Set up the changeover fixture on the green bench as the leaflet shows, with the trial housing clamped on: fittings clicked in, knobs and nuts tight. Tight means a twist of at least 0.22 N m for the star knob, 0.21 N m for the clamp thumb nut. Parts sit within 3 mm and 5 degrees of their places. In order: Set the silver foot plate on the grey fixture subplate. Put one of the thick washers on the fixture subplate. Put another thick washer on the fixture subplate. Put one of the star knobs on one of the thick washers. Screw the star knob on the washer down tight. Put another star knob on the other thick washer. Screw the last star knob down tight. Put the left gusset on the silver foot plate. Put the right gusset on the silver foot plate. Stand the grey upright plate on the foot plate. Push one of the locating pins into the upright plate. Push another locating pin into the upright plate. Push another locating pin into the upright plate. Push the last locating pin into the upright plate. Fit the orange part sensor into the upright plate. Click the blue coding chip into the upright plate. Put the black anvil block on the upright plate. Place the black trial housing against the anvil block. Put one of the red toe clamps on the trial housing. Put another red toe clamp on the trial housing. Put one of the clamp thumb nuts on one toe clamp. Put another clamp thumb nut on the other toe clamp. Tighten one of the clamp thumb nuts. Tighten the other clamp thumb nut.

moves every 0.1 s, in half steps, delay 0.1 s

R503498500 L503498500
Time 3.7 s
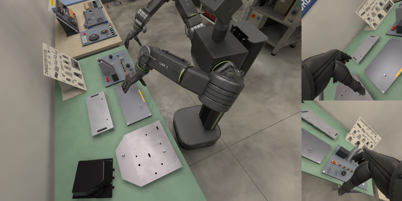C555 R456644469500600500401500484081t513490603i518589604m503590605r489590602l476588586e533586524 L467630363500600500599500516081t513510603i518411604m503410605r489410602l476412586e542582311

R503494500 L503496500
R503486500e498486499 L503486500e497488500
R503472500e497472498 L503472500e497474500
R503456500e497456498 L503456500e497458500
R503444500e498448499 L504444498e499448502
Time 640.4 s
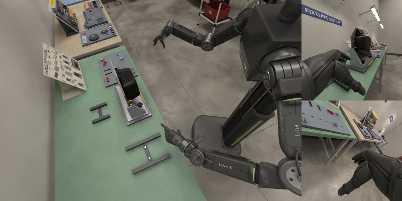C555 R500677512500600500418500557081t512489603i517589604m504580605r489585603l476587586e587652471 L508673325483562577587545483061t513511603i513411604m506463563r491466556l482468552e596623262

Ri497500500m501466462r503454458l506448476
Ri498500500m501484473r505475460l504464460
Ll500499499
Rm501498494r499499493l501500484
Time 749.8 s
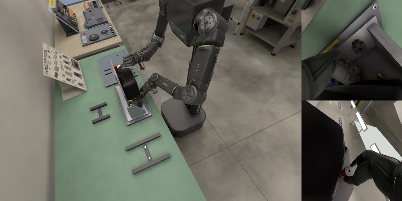C555 R444629402407499463532447422020t513516604i512559605m506538554r492534548l482533544e499660506 L451684385408493462514402485019t514482605i512439605m506462553r492466548l482465543e538638350

R500504503609500540500t500499500 L502498501605510545500m500501504r500500502l500501503e582506482
R499508504616500543500 L502498501611512547500t499500500m500500505r500500505
R501508506604500540500m500499503r500500503l500500501 L506500502597512539500m500500505l500501505
R499504504570498525500t499501500i500501500m500499505l500500503 L507504500563510522500m499500505
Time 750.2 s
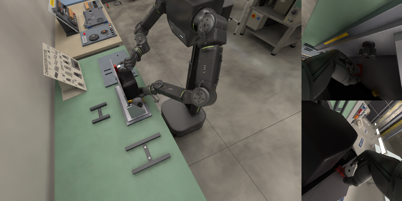C555 R444629402407499463537507407022t513514604i512561605m506537554r492534548l482533544e469642512 L450683386408491461535433434021t513484605i513438605m506463557r492466552l482466546e550639347

R499500504m500499506l500500503 Lr500500502l501501503
Rm500500505r499500504 L503502500509502504500m500501503l500500501
R499498502503500500500t500501500l500500501 Lr500500502l500500501
Rm500500502r500500504l500500501 Ll500500501
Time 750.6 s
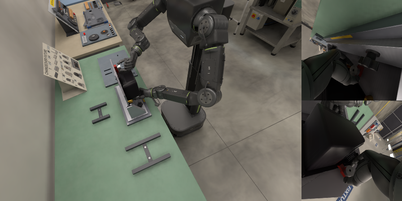C555 R444630402407500462536530412021t512515604i512562605m506536561r492534552l482533547e459631509 L451684385408493462536450421021t513484605i513438605m505463561r492466554l482467549e558643350

R502498501t500504500i500496500l501500503 Lt500495500i500504500m500500501
Rt500505500i500495500
Rt500505500i500495500 Lt500495500i500504500
Rt500501500i500498500l500500501 Lt500496499
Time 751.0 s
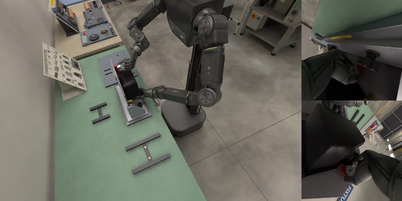C555 R444630402407500462536530412016t513519604i512559605m506536562r492534556l482533549e459631509 L451684385408492462536450421016t513481605i513440605m505464562r492466555l482467550e558643351

Rt501508498i502491498m500500499r500500499l500500499 Lt501488497i502511497m500500498r500500498l500500498
Rt502516496i503483495m500500498r500500497l500500498 Lt502480494i503519494m500500497l501500498
Rt502521493i503478492m500500497 Lt502479493i503520493r500500497
Ri503479493m500500497l501500498 Lt502478493i502521493m500500497l501500498
R503500502486500495500t502521493i503478492m500500497r500500498l501500498 L500498503488500496500m500500497r500500498
R503498502454500482500m500500497r500500498 L500496503456496483500r500500498l500500498
R503498502422500469500r500500498l500500498e583586525 L500496503423494470500m500500497r499500498l500500498
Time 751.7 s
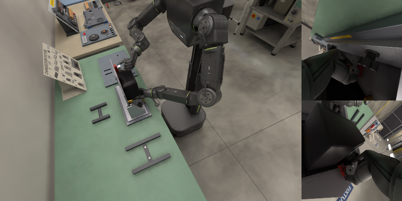C555 R444630402407500462536529411013t513521604i513557605m506536558r492534552l483533547e459632509 L451684385408492462536449422013t512479604i512443605m506464558r492466552l483467547e558643350

R503496502397500459500i503480493m500500497r499500498l500500498 L502498501398492457500
R503496502390500458500t501520494i503481494r499500498 L503500502389490453500t499479493m500500498r500500498l500500498
R505498503402500462500t500519495i503483495m500500498r500500498l500501498 L503500502399492455500
R504502505419500469500t499518495i503486496m500501498r500501498e703598438 L504500501416494463500t498478493m500499498r500499498l500499499
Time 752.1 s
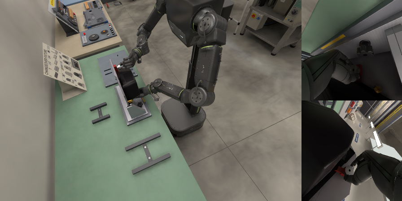C555 R444629401407501462536474410014t515519604i513555605m506536555r492534550l482533545e477649512 L450684385408491462526413458013t515479604i512443605m506464555r492466550l482467545e546637347

R504508505433502474500t498516496i502489497e643556444 L504500501429494469500
R502508504446502479500t498512497i500494498r500501499l500501499e565522468 L502498501441494476500t498480493i503518494l500499499
R503504502463500486500t500513497i500492498m500501500r500501499e511504488 L500498503460494484500t499481494i503517495r500499499l500499499
Rt504515496i502486496 Lt500483495i503516496
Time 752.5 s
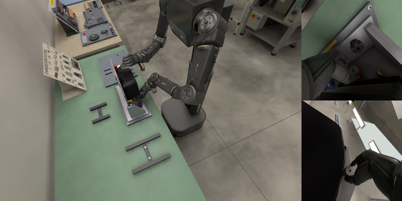C555 R444630402407501463528434430014t511520604i513557605m506537553r492535548l482534543e503661504 L451684385407492463508400501013t513479604i512443605m506463553r492465548l482466544e535638351

Rt505520494i503480493 Lr500499499
Rt505521493i503478492r500501499 Lt499484495i502515495l500499500
Rt505522493i503478492 L502498501500500500500t499485496i502514496
Lt499486496i502513496
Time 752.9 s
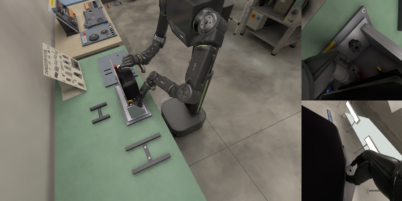C555 R444630402407500462526428436014t511521604i513557605m506538553r492536547l482535543e502661504 L451684385408493462504401510014t513479604i513442605m506463553r492464547l482465543e533638353

Lt499482495i502516495
Rt504518495i502482494 Li502516495
Rt501508498i500492498 L503500502t500493498i501507498
R505500503502500501500t500499500i499500500 L505500503502500501500t500501500i501500500
R503500502520500507500t500499500i500501500e516504499 L505500503519502508500t500501500i500499500
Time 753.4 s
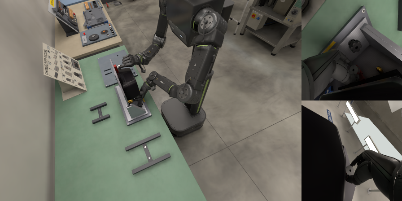C555 R444630402407500462526428436015t511521604i513557605m506538553r492536547l482535543e502661504 L451684385408493462504401509014t513479604i513442605m506463553r492464547l482465543e533638353

R503496502540500516500t500498500i500501500e486496512 L503498502540504516500t500502500i500498500
R504494501556500525500t500498500i501501500e425472537 L503498502559504524500t500502500i500498500
R504494501571498531500t500497500i501502500 L502498501574506530500t500502500i500497500
R502498501591500538500t500498500 L500498500591508538500
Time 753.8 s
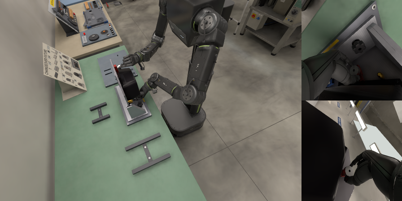C555 R444629402407499463532446422020t512517604i514560606m506538553r492536547l482535543e499660506 L451684385408493462514402487019t513482605i513440605m506463553r492464547l482465543e537638350

R500504503609500540500i500501500 L500498500604510544500t500502500i500499500m500501503r500500501l500502502
R499508504616500543500 L502496501610510546500t500501500m500500505r500502505l500501502e592524502
R501508506607500539500 L506500502599512541500m500500506r500501504l501502504
R501504506574498528500m500499504r500499503l500500502 L507502500567510526500m500500505l500500503
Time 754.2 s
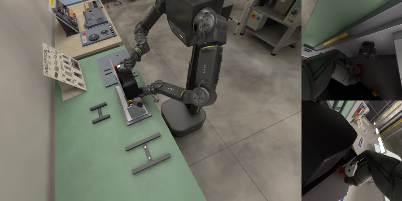C555 R444629402407499463537505407021t512516604i514561606m506538553r492536547l482535543e469642512 L450683385408491461534432435021t513484605i513438605m506463557r492465550l481466545e550639348

R500500503t501500500i499501500m500500505l500499503 Lm500500504r500500502l500500502
R499498502515500503500m500500505r500498506l500498505 L503502500m500500503l500500501
Rm499500505r500500504l500499503 Lr500500502l500500501
Rr500500503 Lr500500502l500500501
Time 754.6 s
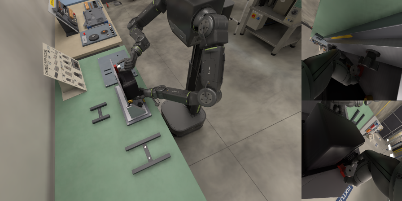C555 R444630402407499462536531412022t512516604i513562606m506538558r492534551l482533547e459631509 L451684385408493462536450421021t513484605i513438605m506463562r492466553l482467548e558643351

Rt500504500i500495500m500499503r500499503l500500503 Lt500496500i500503500r500501503l501501502
R503498502t500505500 Lt500495500i500504500
Ri500495500 Lt500495500
Rt500501500m500500501 Lt500498499i500501500
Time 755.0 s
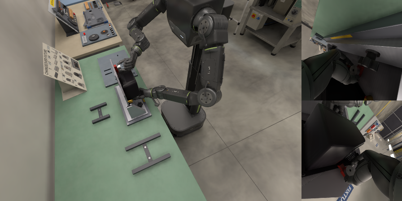C555 R444630402407500462536531412016t512519604i513559606m506536562r492533555l482533550e459631509 L451684385408492462536450421017t513481605i513441605m506463562r492466556l482468550e558643351

Rt501508498i501489497m500500499r500501499l501500499 Lt500490497i501509498m500500499r500500498l500499499
Rt502517496i503481494m500500497r500500498l501500498 Lt501482495i502517495m500500497l500500498
R500498503488500496500t502521494i503478492r500500497 L500498503490500497500t502479494i503520494r500500497
R500498503458500483500m500500497l501500498 L500496503459496485500i503519494m500500497l501500498
R502498501423500470500t502522493i503478492m500500497r500500498l500500498 L500498503425492471500t502478493i503520493m500500497r500500498l501499498
R503496502399500460500r500500498l500500498e629620518 L502500501400490458500t501479493r500500498
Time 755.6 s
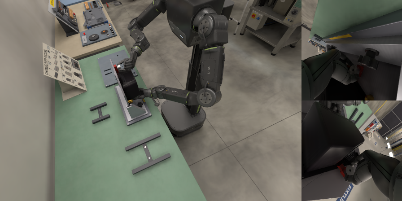C555 R444630402407500463536523410013t513521604i513556605m506536559r492533553l483533548e460633510 L451684385408492462536444425013t514479604i514442605m506463559r492467553l482467548e556642350

R505498503388498457500m500500497r500500498l500500498 L503502502390490451500m500500497r500500498l500500498
R507500505399498463500t502522493r500500498 L504502501398492454500e410484512
R504504505414500469500t501521494i501482494m500500498r500500498l500501498e705602439 L504500501413494460500t499479493m500500498r500500498l500500498
R502508504429502472500t500519495i500485495m500500498e643560444 L504500501426494467500t499478493m500500498r500500498
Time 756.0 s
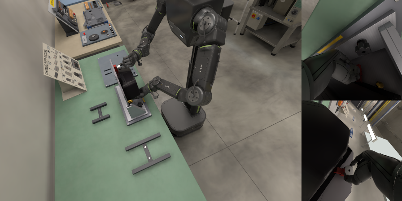C555 R444629402408500462535460415014t514519605i515555605m506537555r492533550l482533545e485654510 L450684385408491462521407471013t515479604i513443604m506463555r492467551l482467545e542637348

R503508502446502476500t500515496i500489496m500501498r499501498l500501498e563524466 L503498502440494474500
R503502502466500486500t501512497i500490497e511504488 L502498501462496485500
R502498504482500494500t502506499i501493499 L502498504t501488497i501511497
R505498503t502500500i501498500m500499501r501499501l500500501 L503498502494498498500t501499500i500501500m500500501
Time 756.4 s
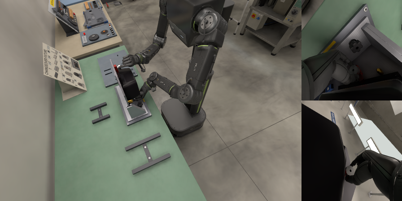C555 R444630402407501462526430434014t510521604i513557605m506537553r492534548l482534543e502661504 L451684385407492463506400507013t513479604i513443605m506463554r492467549l482467544e534637352

R504500501509500504500t501498500i501499500 L505498503509500504500t500501500i500499500
R503498502532500513500t501498500i500500499e494498508 L503498502532502513500t500501500i500499500
R503494502553500523500t501497500i500500499e437478534 L503498502555504522500t500502500i500499500
R504492501570498530500t501497500i501501500 L503500502572506529500t500502500i500498500
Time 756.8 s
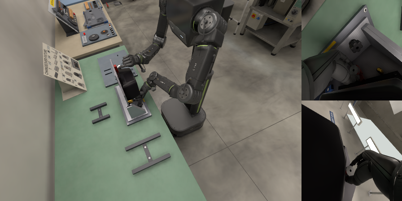C555 R444630402407501463527433431016t512519604i514559606m506536554r493533549l482534544e502661504 L451684385408492463507400503017t513481605i513441605m506463554r492467549l482467544e534637352

R503496500589498536500t501496500i501503500 L502500501589508536500t500502500
R500504503608500542500 L500498503605510542500
R499508504615500545500t500498500 L502496501611510547500t500502500m500500503r500500503l500500502
R501508506612500543500t499500500i499501500m500500502r500500501l500500501 L504498501605512542500m500500505
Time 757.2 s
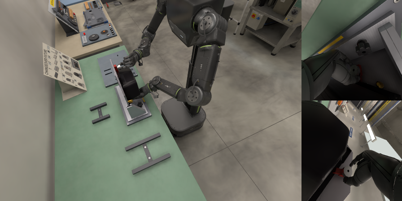C555 R444629401407499463536475410022t513515604i514561605m506536554r493533549l482534544e477649512 L450684385408492461526413457019t513483605i513439605m506463555r492467549l482467544e545637347

R501504506580498530500t500501500m500500505r499500502l500499503 L508504499574510528500m500500505r500501503l499499504
R500502503546498515500t500502500i499500500m500500505r499501504l500499503 L508506499m500500505r500499503l500501504
Ri499500500m500500505r499500503l500500503 L504504501514504505500i500499501r500499503l500501503
Rm500500504r500500502l500500501 Ll501501502
